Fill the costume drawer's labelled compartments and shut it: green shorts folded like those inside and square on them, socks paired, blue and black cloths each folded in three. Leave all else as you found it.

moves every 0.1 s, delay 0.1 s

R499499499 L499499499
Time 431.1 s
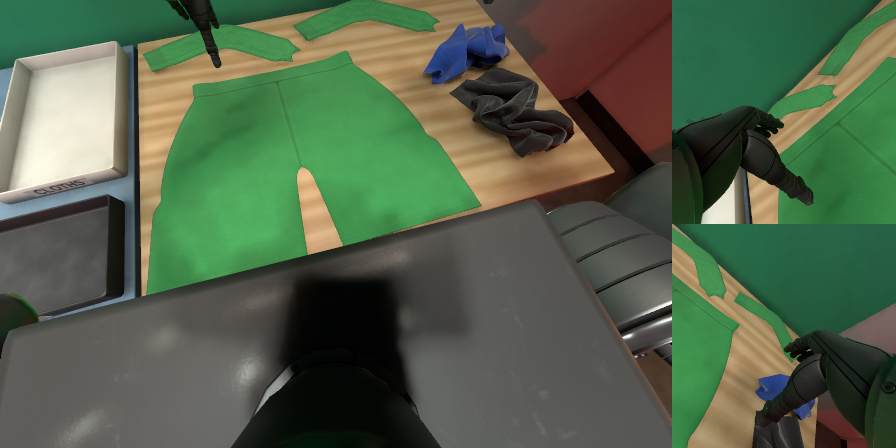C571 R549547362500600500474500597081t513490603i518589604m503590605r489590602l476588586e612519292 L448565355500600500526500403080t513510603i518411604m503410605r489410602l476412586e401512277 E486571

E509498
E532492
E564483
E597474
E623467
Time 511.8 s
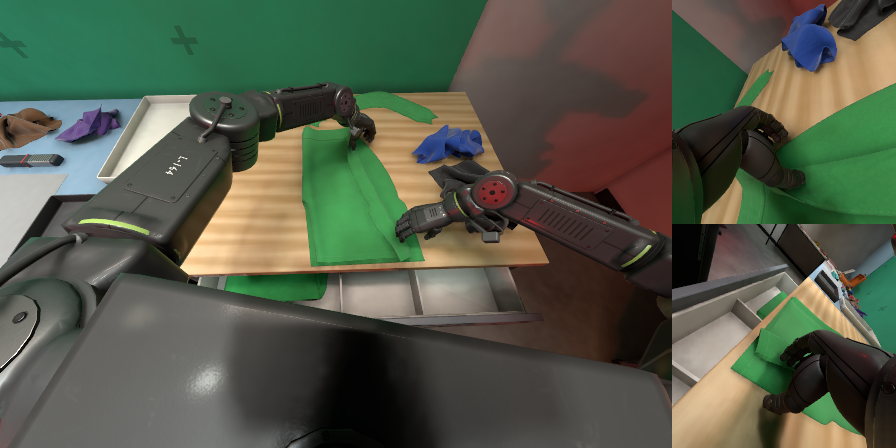C562 R550629309499600500400499494051t512507604i517571605m503571605r489571602l477573592e621571259 L520629391500600500420500439050t512492605i518429605m503429605r489429602l477427592e457562322 E510562

R509499502500502500500 L507499494500493500500
R509500502 L507499495500493500500
R509500502501502500500 L507499495500494500500
R509500501 L507499495500494500500
R509499501 L507499495500494500500
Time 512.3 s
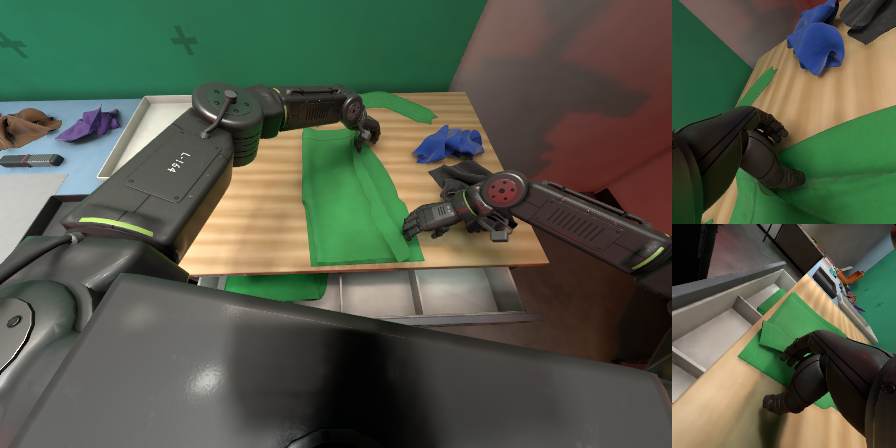C562 R554629310500600500400500497051t512507604i517571605m503571605r489571602l477573592e622570257 L524629389500600500427500431050t512492605i518429605m503429605r489429602l477427592e459559323 E510562

R509499501500501500500 L508499494501493499500
R509499502500502500500 L507499495501493500500
R508498502500502500500e502495499 L507497495500494500500
R507490504500505499500 L506489493500493500500e501493500
R505481506500508499500 L504481491500492500500e496489502
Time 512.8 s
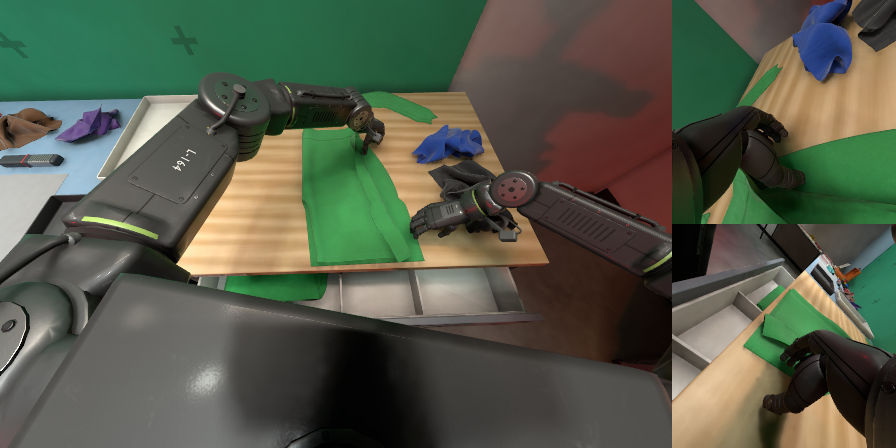C562 R559629311499600500400499499051t512507604i517571605m503571605r489571602l477573592e623568255 L528629388500600500435500424050t512492605i518429605m503429605r489429602l477427592e462556323 E510562

R504475507500510500500 L502474490500492500500e493482502
R503473508500510500500 L502473490500492500500e496482502
R504473508500510500500 L502472490500492500500e494484501
R504473508500510500500 L503472491500492500500
R504472508500510500500 L503472491500492500500
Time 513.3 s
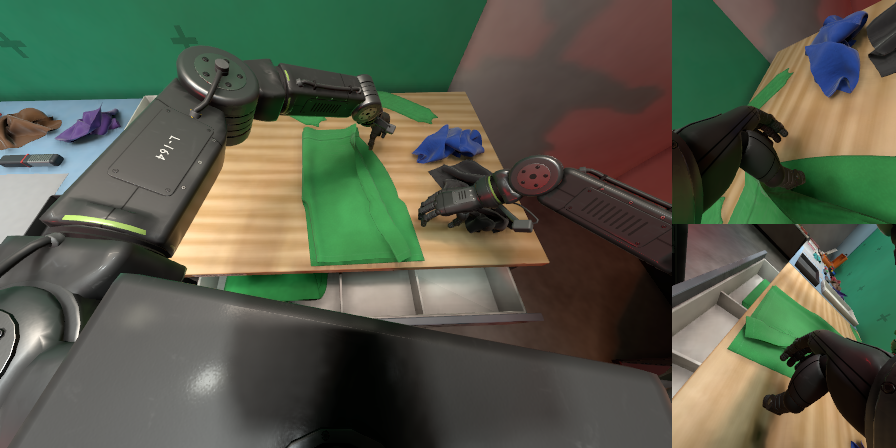C562 R561618315500600500401500513051t512507604i517571605m503571605r489571602l477573592e625563253 L530619384500600500445500417050t512492605i518429605m503429605r489429602l477427592e459548324 E510562

R503474507500510500500 L503474491500492500500
R502482505 L501482493
R500491502500503500500
hold
hold
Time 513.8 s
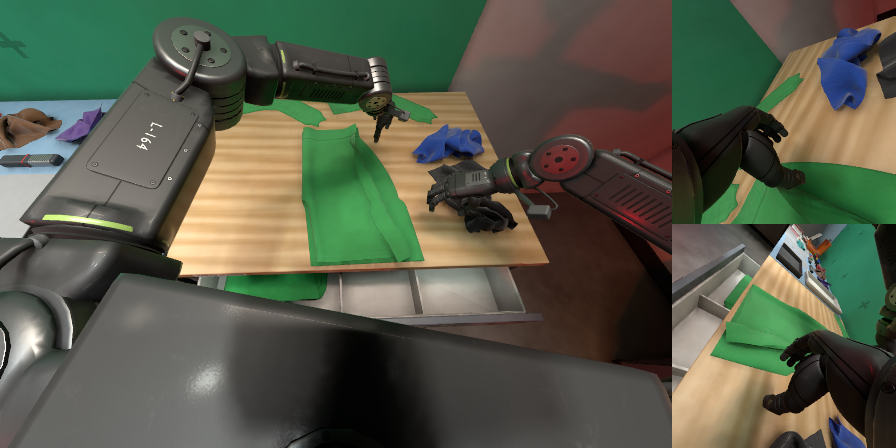C562 R563609318500600500403500525051t512507604i517571605m503571605r489571602l477573592e626560253 L531609381499600500453500412050t512492605i518429605m503429605r489429602l477427592e458542324 E510562

R499500499
hold
hold
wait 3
R494499503500498499500t500495500i500505500m500505500r500505500l500504499 L484496500500498500500
R488499507500495498500t500490500i500511500m500511500r500510500l500509498 L470493500500495500500
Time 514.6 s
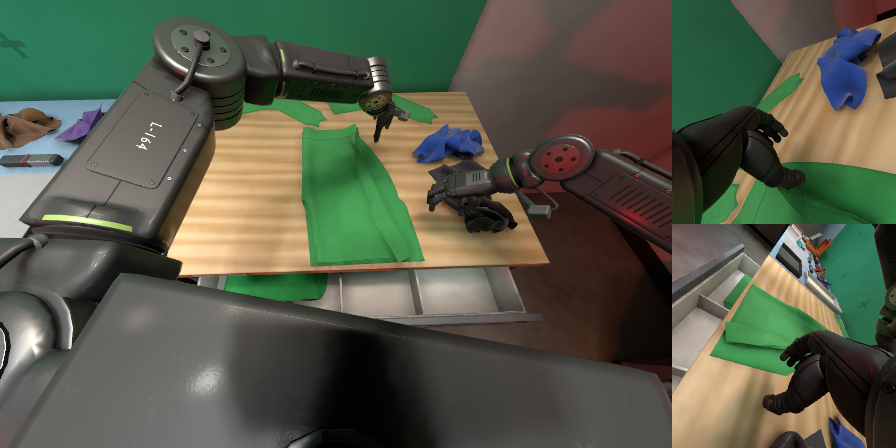C562 R563609318500600500403500525051t512507604i517571605m503571605r489571602l477573592e626560252 L531609381500600500453500412050t512492605i518429605m503429605r489429602l477427592e458542323 E510562

R484499511500493498500t500485500i500513500m500515500r500514500l500512496 L459490501500494499500e467486500
R483499512500493497500t500486499i500513499m500514500r500513500l500511495 L457490501500494499500
R483499511500493497500r500509499 L458490501500494500500
R484499511500494497500 L459490501500494500500
R484499511500494498500 L458490501500494501500
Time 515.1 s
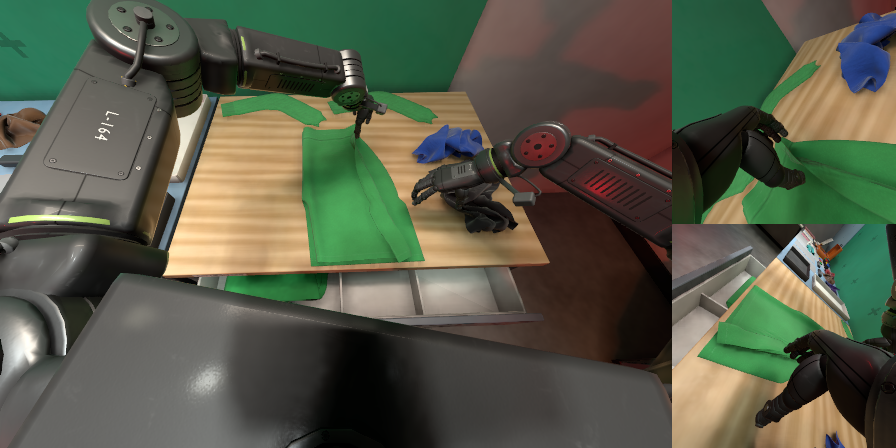C562 R558609322503600500402503517081t512491604i518587605m503587605r489588603l477586587e622562261 L517606382500600500460500408050t512492605i518429605m503429605r489429602l477427592e444537323 E510562

R484499511500493498500 L458490501500494501500e470492494
R483499511500493498500 L458491501499494500500e472491493
R484499511500493498500 L458491501499494500500
R484499511500493498500 L459490500500494500500
R484500510500493498500 L459490500500494500500
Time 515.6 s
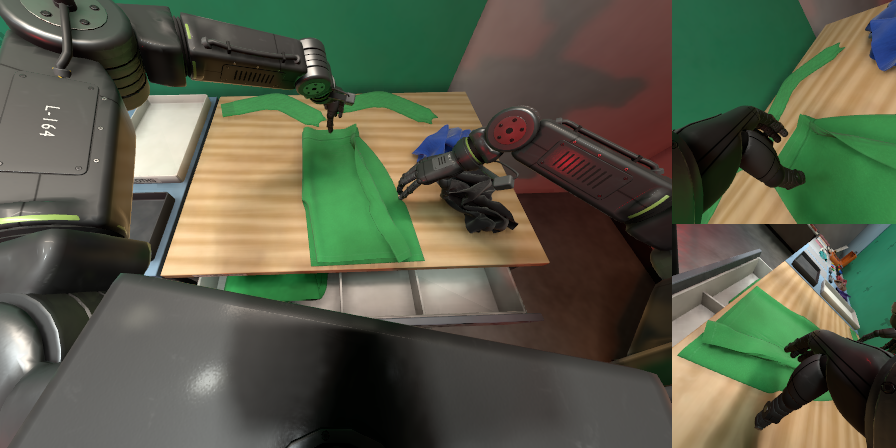C562 R550609328507600500400507506081t512489603i518589604m503589605r489590602l477587586e617564271 L497602382500600500470500405050t512492605i518429605m503429605r489429602l477427592e430533320 E510562

R483503511500494497500 L460494500500494500500
R482507512500495497500 L462497500500494500500
R482509513501495497500e481501521 L463499500500493501500e480498490
R482509512501494498500 L464499500500493501500
R482509512501494498500 L464499499499493500500
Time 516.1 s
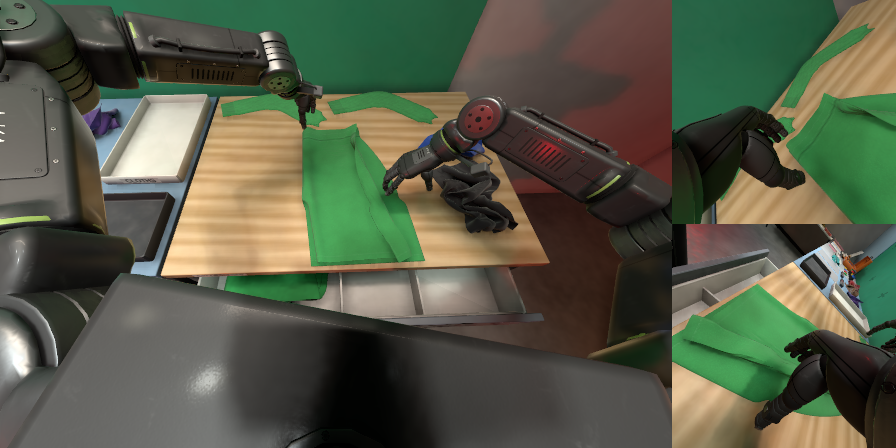C562 R543611333511599500401511496081t512489603i518589604m503589605r489590602l477587586e609565281 L479599383500600500479501402050t512492605i518429605m503429605r489429602l477427592e417532314 E510562

R481510512500494498500e479499520 L464499499500493500500
R481509512501495498500e479496520 L464499499500493500500
R482509512501495498500e479495519 L464499499500493500500
R482509512501495498500 L464499499500493500500e479511488
R482510512501494498500 L464499499500493501500
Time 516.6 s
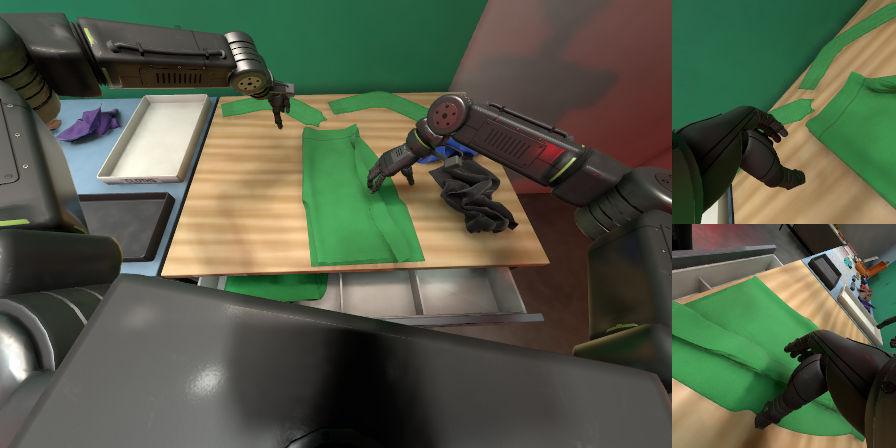C562 R535616339514599502402514487081t512489603i518589604m503589605r489590602l477587586e600564289 L462599383500600500490500400050t512492605i518429605m503429605r489429602l477427592e407532309 E510562

R482509512501494498500 L464500499500494501500
R483509512501495498500 L466500499500494500500
R489510508 L477499499500496500500
R495512503
R500513499
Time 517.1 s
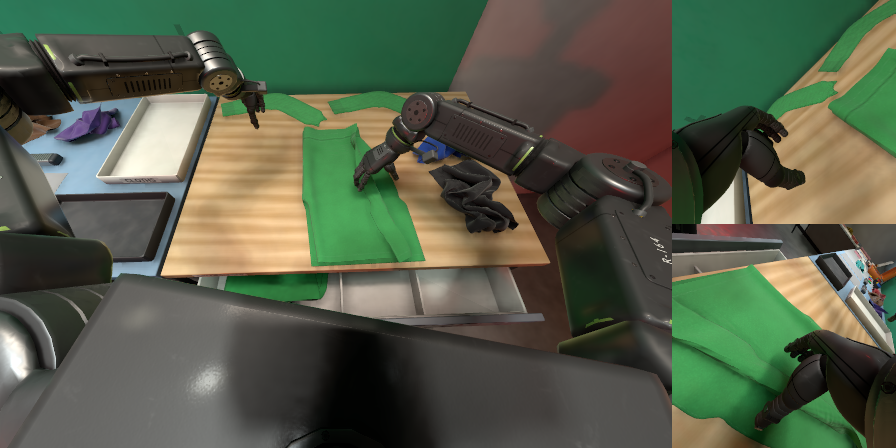C562 R527620345517599503404517480081t512489603i518589604m503589605r489590602l477587586e590565296 L447599383500600500500500400050t512492605i518429605m503429605r489429602l477427592e399536303 E510562

R501513498500499500500
R501513499
R501512499
R504508500
R508504500
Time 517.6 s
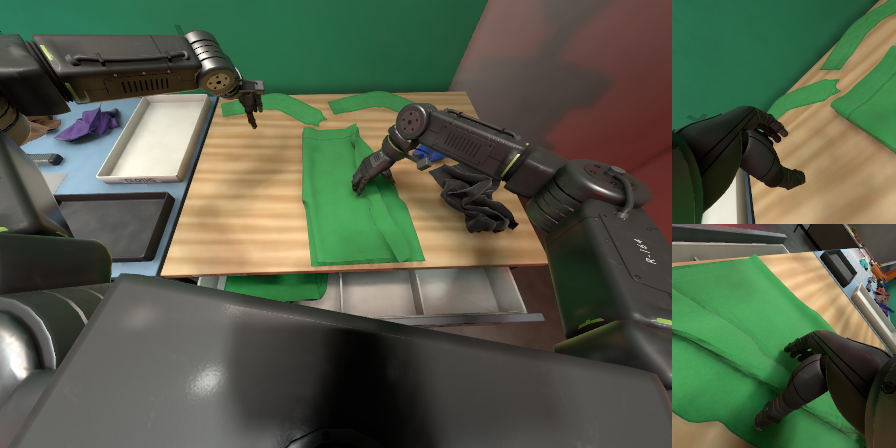C562 R527626345517599503404517479081t512489603i518589604m503589605r489590602l477587586e589568296 L446599383500600500500500400050t512492605i518429605m503429605r489429602l477427592e399536303 E510562

hold
hold
R502499499
hold
hold
hold
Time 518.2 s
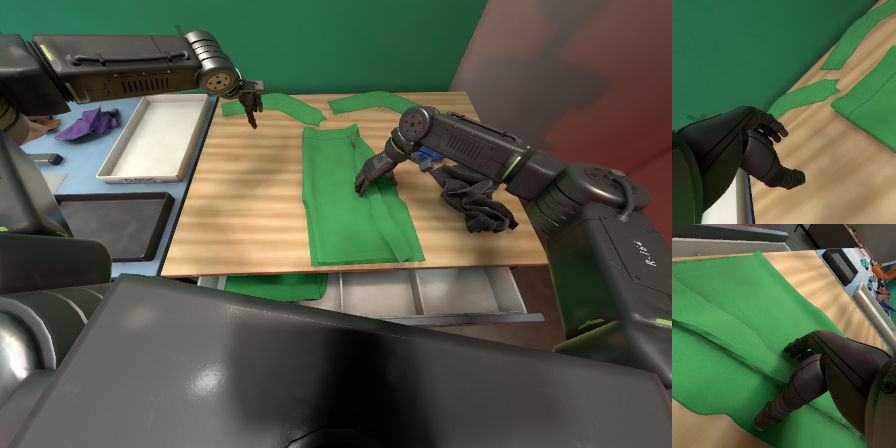C562 R529628346517599504404517479081t512489603i518589604m503589605r489590602l477587586e589569295 L446599383500600500500500400050t512492605i518429605m503429605r489429602l477427592e399536303 E510562

hold
R501499499
R502499499 L502499499
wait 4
R504499500
R508499500
